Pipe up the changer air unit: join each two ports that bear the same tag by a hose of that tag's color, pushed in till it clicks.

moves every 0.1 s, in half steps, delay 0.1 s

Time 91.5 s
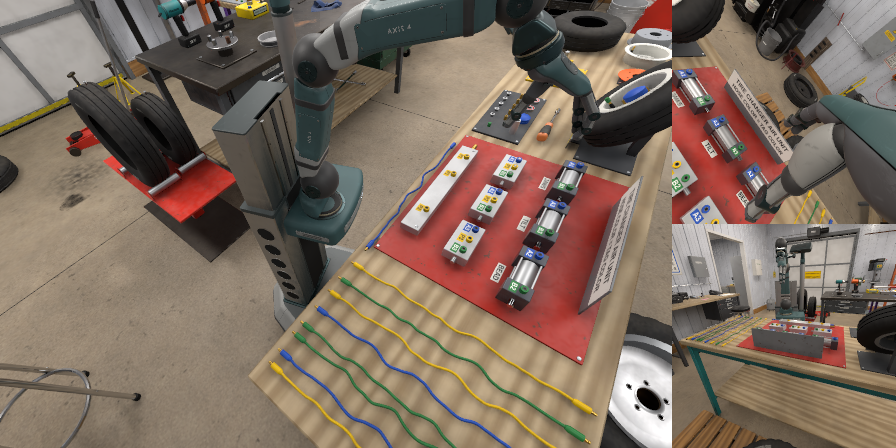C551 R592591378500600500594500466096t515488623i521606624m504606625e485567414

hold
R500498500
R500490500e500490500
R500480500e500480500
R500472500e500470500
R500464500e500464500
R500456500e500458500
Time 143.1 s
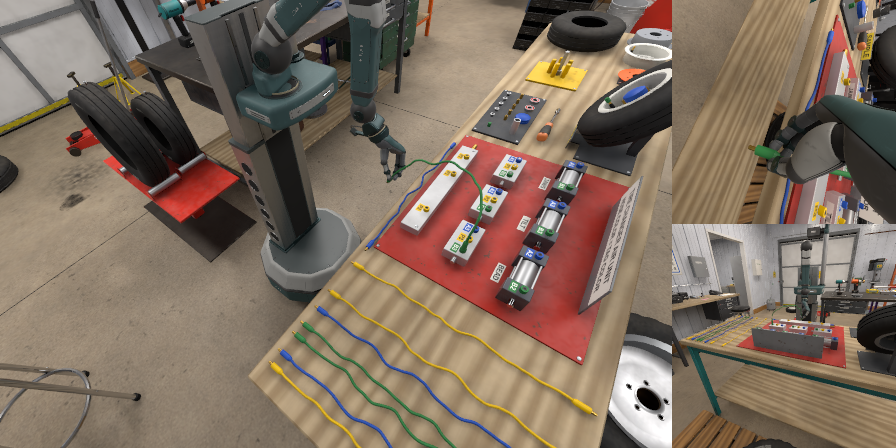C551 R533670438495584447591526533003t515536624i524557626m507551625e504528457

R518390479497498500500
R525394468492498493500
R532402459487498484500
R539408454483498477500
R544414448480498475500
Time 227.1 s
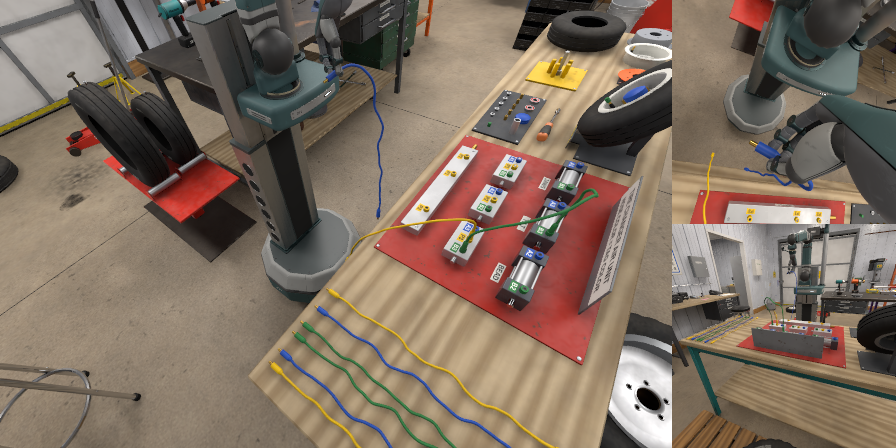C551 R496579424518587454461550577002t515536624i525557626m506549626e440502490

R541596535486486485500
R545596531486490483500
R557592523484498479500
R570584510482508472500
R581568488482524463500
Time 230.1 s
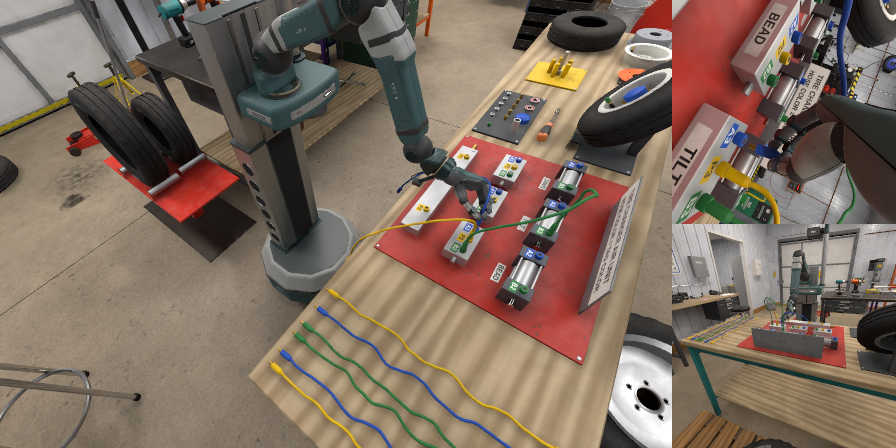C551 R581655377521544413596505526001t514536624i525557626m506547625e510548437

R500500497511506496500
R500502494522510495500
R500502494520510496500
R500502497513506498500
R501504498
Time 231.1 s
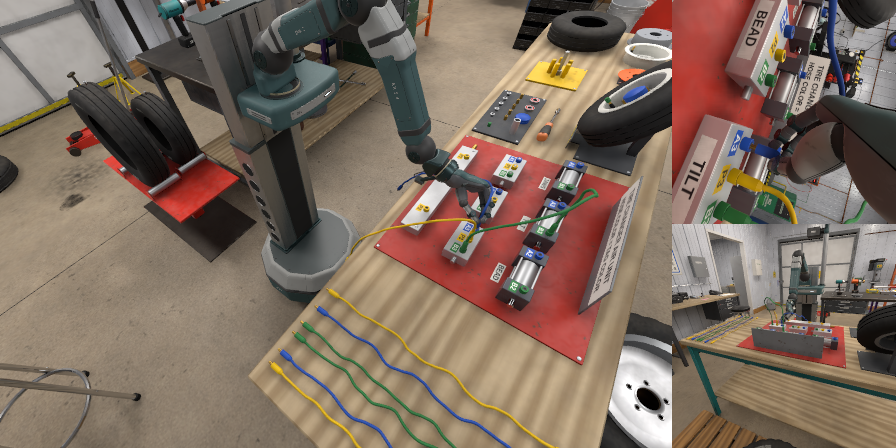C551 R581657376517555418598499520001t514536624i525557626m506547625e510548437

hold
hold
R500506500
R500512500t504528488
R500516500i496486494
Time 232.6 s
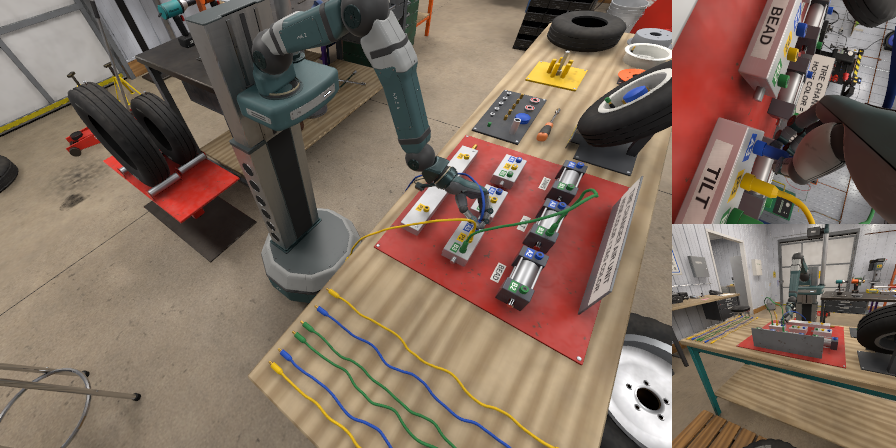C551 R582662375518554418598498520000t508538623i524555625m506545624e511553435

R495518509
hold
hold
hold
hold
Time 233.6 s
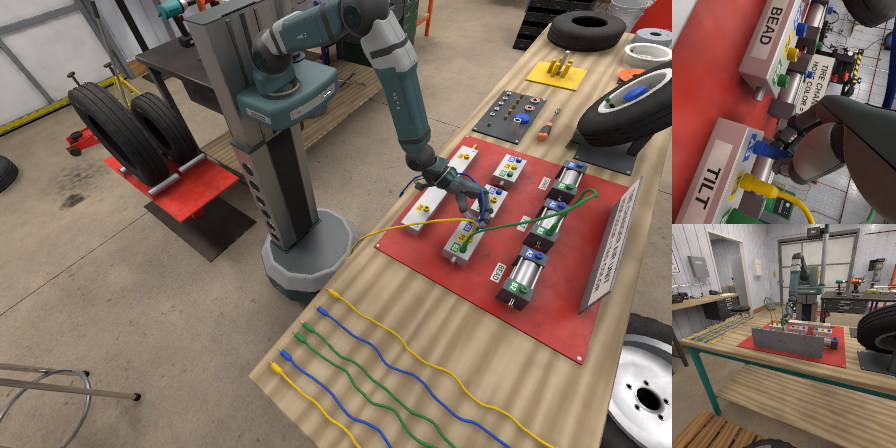C551 R582662375518554418598498520000t508538623i524555625m506545624e511553435

R495506509t509525490i497489495
R495502509t509524491i497489496m499492495
R495498509t509523491i498490496
R495496509t508523492m499492495
Rt507522492
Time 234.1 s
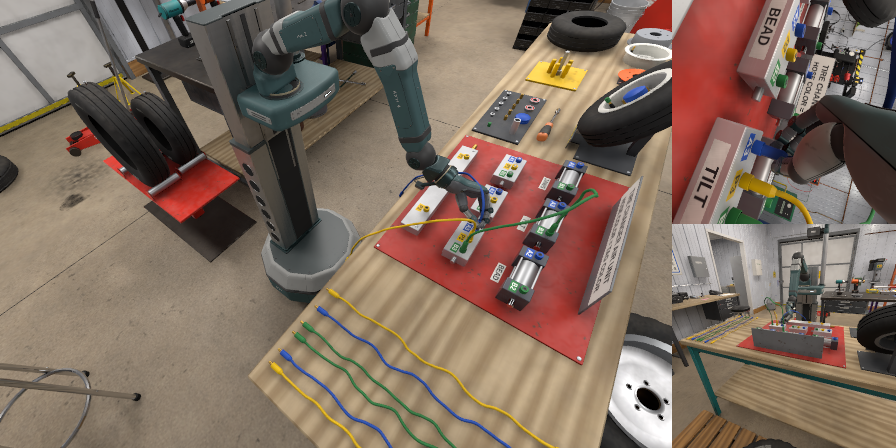C551 R582661375517555418598499520000t510537624i524556625m506546625e511552436

Rt507522492
hold
hold
Rt505517494i498492497m499493496
Rt502506499i499497499m500498499
Rt500499500i500501500m500501500
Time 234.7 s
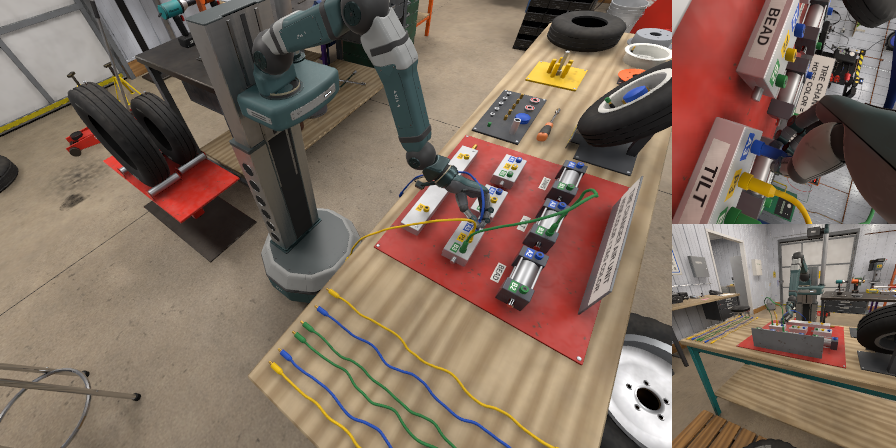C551 R582661375517555418598499520000t510537624i524556625m506546625e511552436

Rt500497500i500503500m500503500
Rt500495500i500505500m500505500
Rt503490500i500511500m500520500
Rt504491500i500509500m500521499
Rt504497500i500503500m500519498
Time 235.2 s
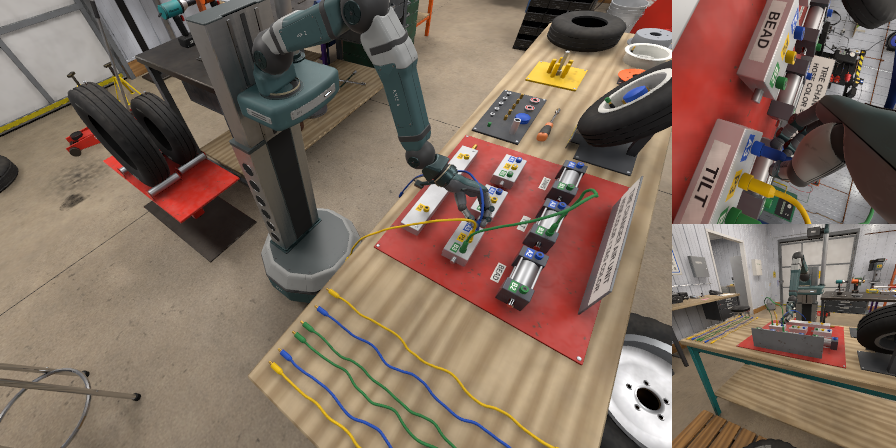C551 R581661376517555418598499520012t510531624i524562626m506555626e511551436

Rm500504500
Rm500497501
Rt501501500m500494501
hold
R499500502t501498500i500502500m500501500
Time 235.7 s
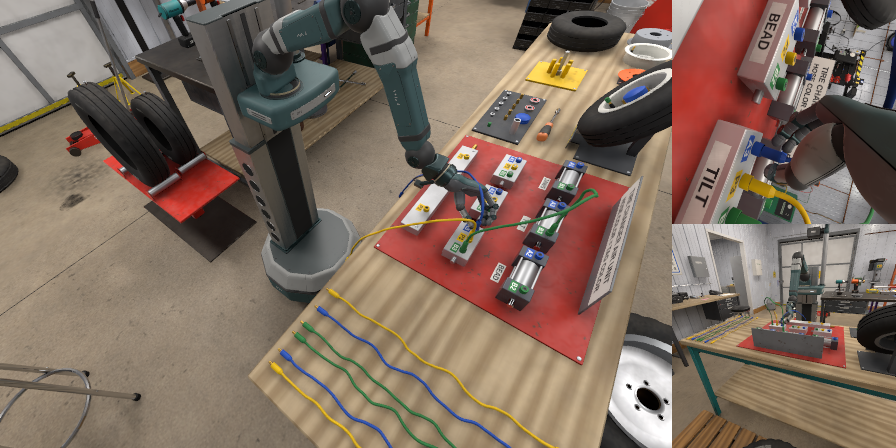C551 R581661377517555418598499520023t514528624i524565626m506567626e511551436

R497492513500498500500
R493482526
R483464538500496500500
R472450542
R456434539
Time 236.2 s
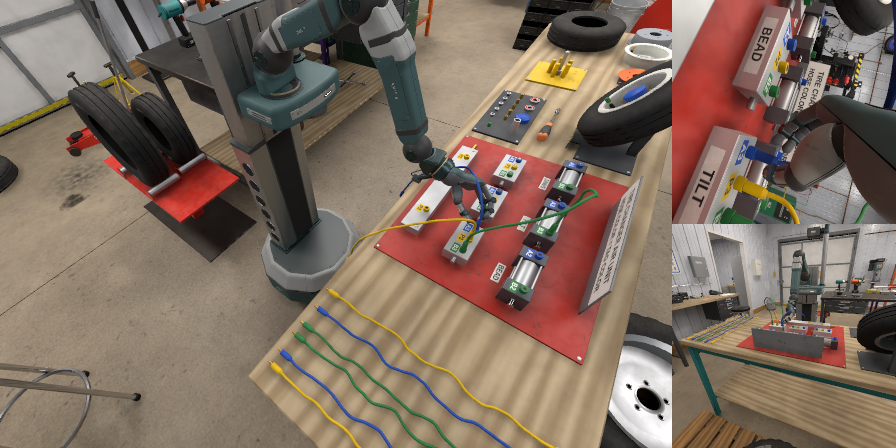C551 R580657381519555419598499522026t515526624i524567626m506568626e510546438

R444422534
R437414530
R437416530500502500500
R439424540502500501500m500498499
R441446550505500507500
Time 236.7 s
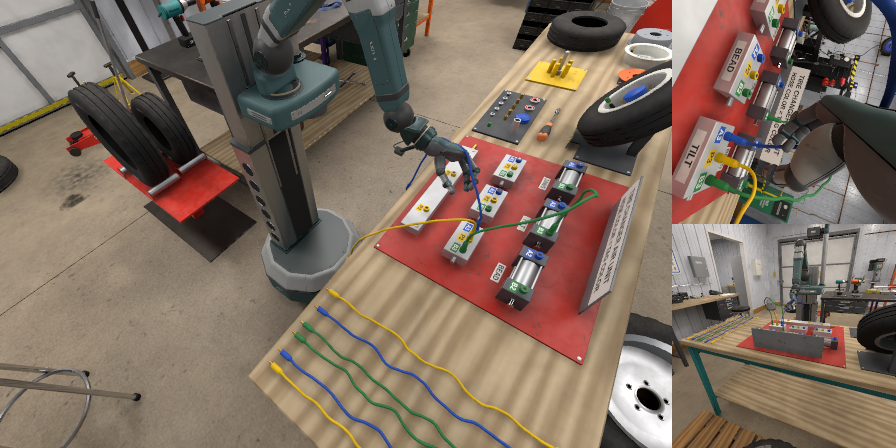C551 R566638390518555419598500522027t515526624i524567626m506569626e497526447

R453488565512496513500
R465526578518492518500
R470544587520490523500
R470544590520490525500
R469544592520488525500
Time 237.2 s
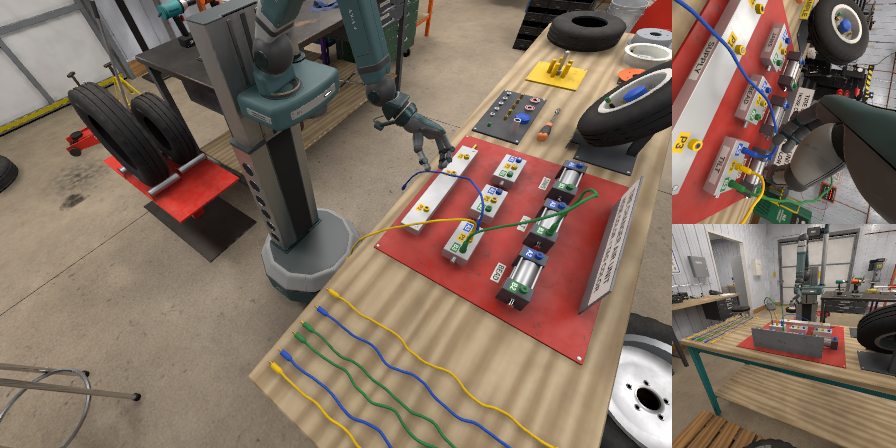C551 R554637409514566426596509527026t515526624i524567626m506568625e489516457

R469544592519488524500
R470544593518488526500
R470544593516486527500
R470546593515484526500
R470548593513484525500
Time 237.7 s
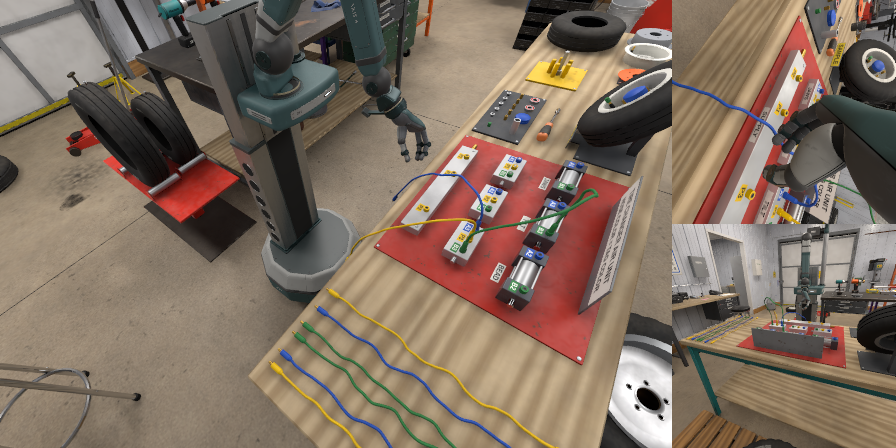C551 R545649433505579439588525540026t515526624i524567626m506568625e491515463

R474556589512484520500
R475566581508486515500
R480574567505488507500
R484580552501490496500
R489584535499492486500
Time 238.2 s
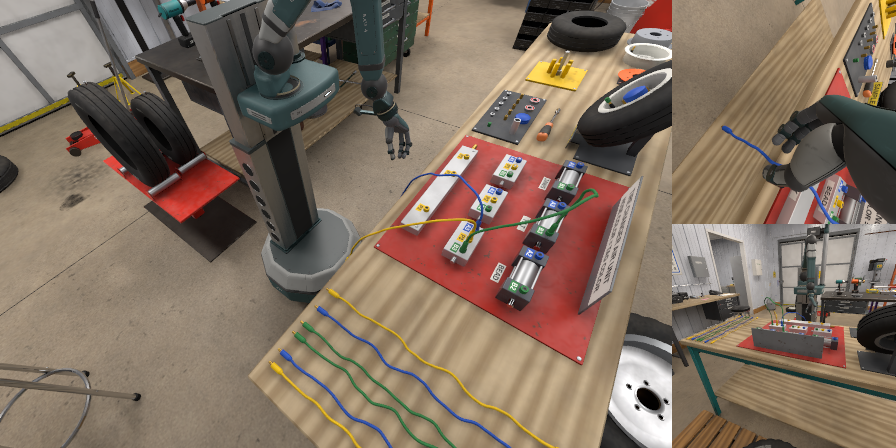C551 R538665454500584445577535554026t515526624i524567626m506568625e503522468

R492586522497496479500
R495588512495498475500
R496588507495500472500
R496582505497500473500
R496574502497500476500
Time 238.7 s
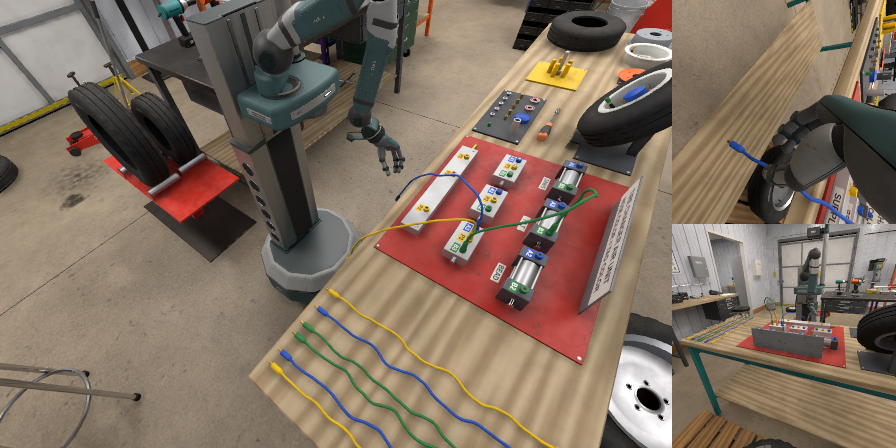C551 R536688459517581443580522555026t515526624i524567626m506568625e524550467

R497556500496500480500
R499538502496498486500
R499518502
R500506500
hold
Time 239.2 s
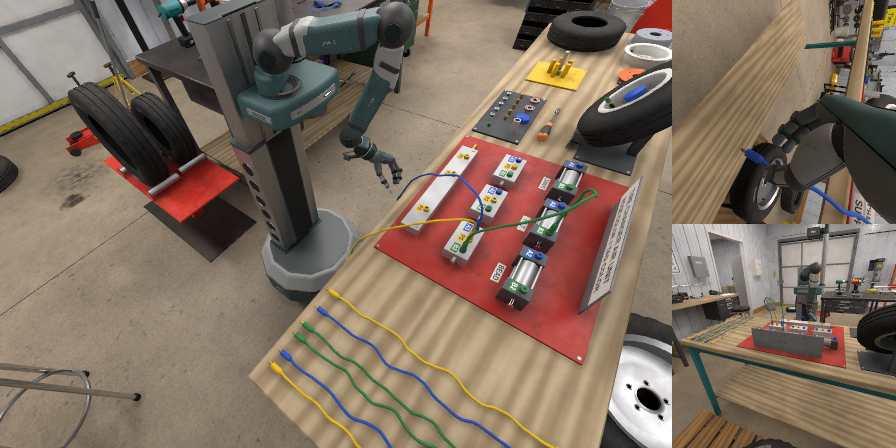C551 R536701459529576441582512555026t515526624i524567626m506568625e531572466

hold
R507510498503504497500
R512520495504506493500
R518532492506508490500
R522538490508510488500
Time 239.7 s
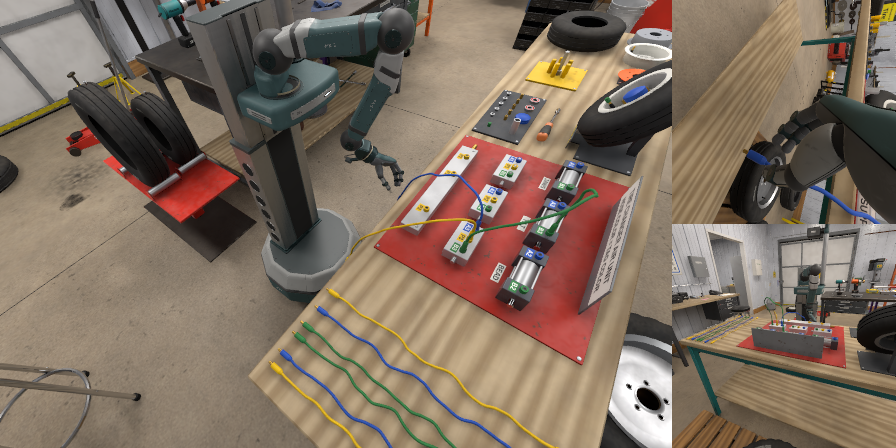C551 R538703458529576442584508553026t515526624i524567626m506568625e531575465

R520536486506510490500
R520526480504508493500
R515516479503506497500
R511508481500506500500
R509504484500504500500
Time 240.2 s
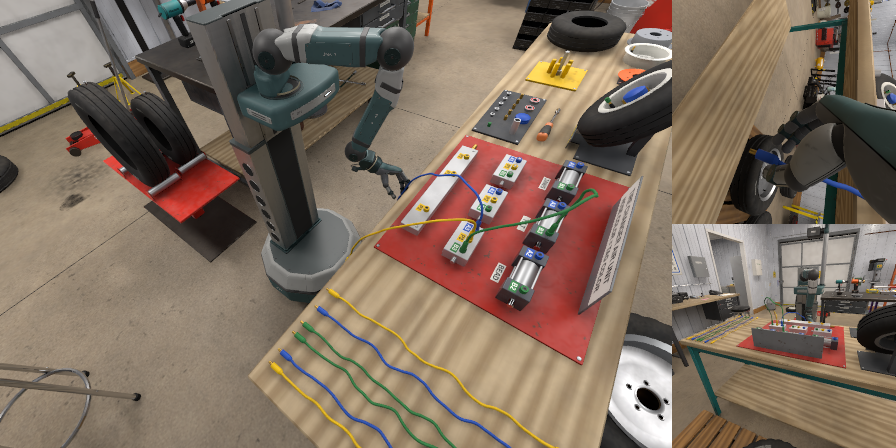C551 R543711454530576442589501546026t515526624i524567626m506568625e531584462

R506504487
hold
R501500498500500500500
Rt500505500i500494500m500495500
hold
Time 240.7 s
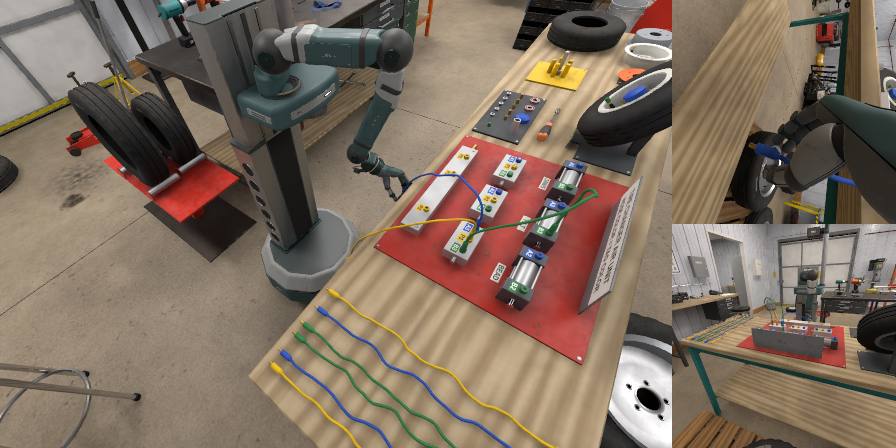C551 R544711452529576441589501545026t515526624i524567626m506567625e531584460

Rt500505500i500494500m500495500
Rt500504500i500494500m500495500
Rt500504500i500494500m500495500
Rt500504500i500494500m500495500
Rt500505500i499493500m500495500
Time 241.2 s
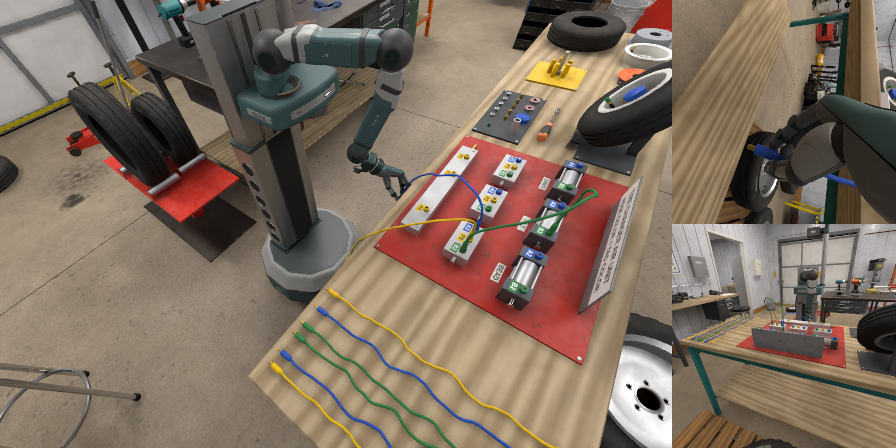C551 R544711452529576441589501545011t515533625i524558626m506559625e531584460

Rt500499500i499499499m500495500
Rm500495500
Rt500502499i500498499m500497500
Rt501510498i499493499m500499499
Rt501516496i499490498m500497498
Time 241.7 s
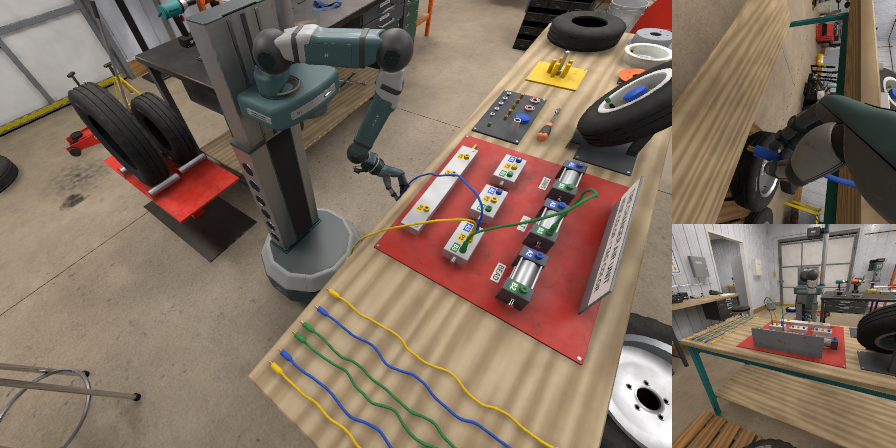C551 R544711452529576441589501545007t515532625i524557626m506553625e531584460

Rt502519494i497488496m499495496
Ri497488496
Rm499494497
hold
hold
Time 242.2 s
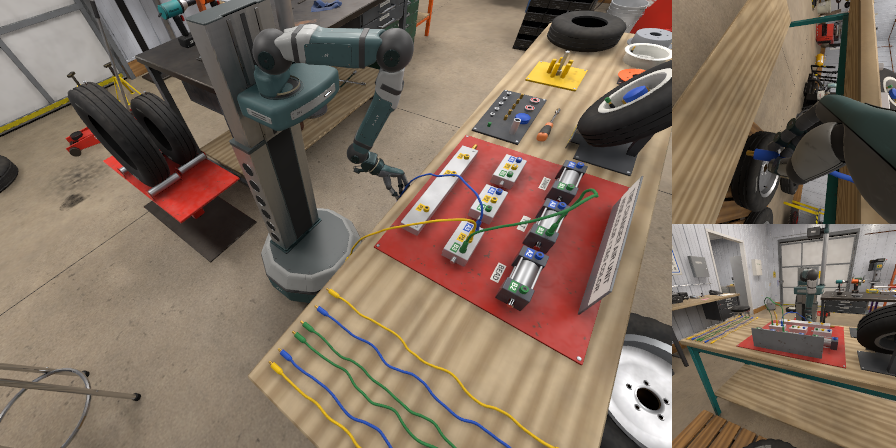C551 R544711452529576441589501545003t513536624i524555627m506553624e531584460

R500474500502500504500t504521492i497486494m500493496
R500446500502500510500t504522492m500492496
R500414500504500514500
R500396500504500520500
R501386498506500521500
